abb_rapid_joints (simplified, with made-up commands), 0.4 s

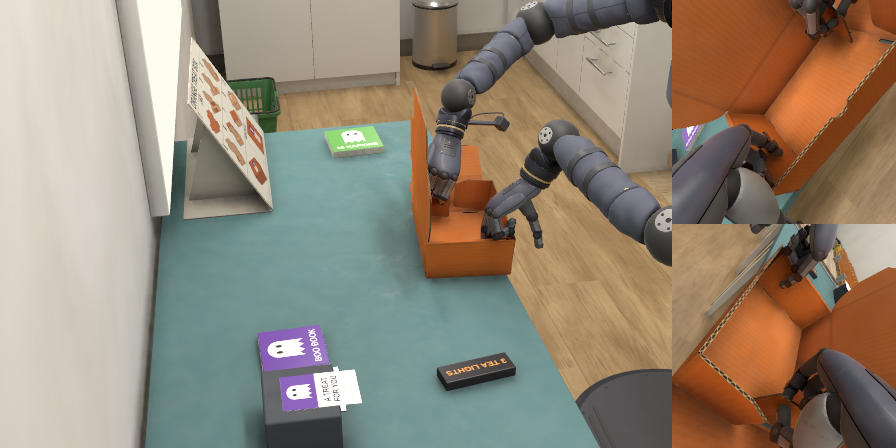R joints 60 45 -82 91 81 -39 -43, 559 -137 39, 26 -5 -96, 19 98 1, 0, tips 18 37 105, 19 51 108, 7 45 63, -10 43 56, -22 42 51. L joints 48 30 -73 113 27 -91 56, 460 75 55, -12 19 -97, -96 23 16, 57, tips 15 2 125, 15 -95 125, 6 -44 74, -10 -40 66, -21 -39 59. Torso joints 746. Base. Camera 875 1506 952, -5 -87 -50, -100 8 -4
T_ROB_R: MoveAbsJ [60.4,44.7,-82.5,91.3,81.0,-38.6,-43.3], v10, fine, tool0;
T_ROB_R: g_MoveTo 0.0;
T_ROB_R: Set_thumb [18.3,37.3,104.8];
T_ROB_R: Set_index [19.2,51.4,107.6];
T_ROB_R: Set_middle [6.5,44.7,62.8];
T_ROB_R: Set_ring [-9.9,43.1,55.9];
T_ROB_R: Set_little [-22.0,41.7,50.6];
T_ROB_L: MoveAbsJ [47.7,29.6,-72.5,113.0,26.7,-90.8,55.7], v10, fine, tool0;
T_ROB_L: g_MoveTo 56.8;
T_ROB_L: Set_thumb [14.7,2.3,124.7];
T_ROB_L: Set_index [15.1,-95.4,125.4];
T_ROB_L: Set_middle [6.3,-43.7,74.4];
T_ROB_L: Set_ring [-9.6,-40.4,65.8];
T_ROB_L: Set_little [-21.2,-39.5,59.2];
Set_torso [745.9];
Set_base [0.0,0.0,0.0];

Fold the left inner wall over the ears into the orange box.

T_ROB_R: MoveAbsJ [59.8,43.9,-82.9,89.9,81.7,-38.5,-44.5], v30, fine, tool0;
T_ROB_R: g_MoveTo 0.6;
T_ROB_R: Set_thumb [20.6,58.3,91.2];
T_ROB_R: Set_index [24.2,31.4,91.5];
T_ROB_R: Set_middle [6.5,44.7,62.9];
T_ROB_R: Set_ring [-10.1,43.0,55.7];
T_ROB_R: Set_little [-21.4,41.3,50.9];
T_ROB_L: MoveAbsJ [46.7,29.6,-72.4,111.6,26.8,-89.2,55.8], v20, fine, tool0;
T_ROB_L: g_MoveTo 55.4;
T_ROB_L: Set_thumb [14.8,2.2,124.8];
T_ROB_L: Set_index [13.3,-93.0,125.8];
T_ROB_L: Set_middle [6.3,-43.7,74.2];
T_ROB_L: Set_ring [-10.3,-40.0,66.3];
T_ROB_L: Set_little [-20.9,-39.6,58.9];
Set_torso [745.0];
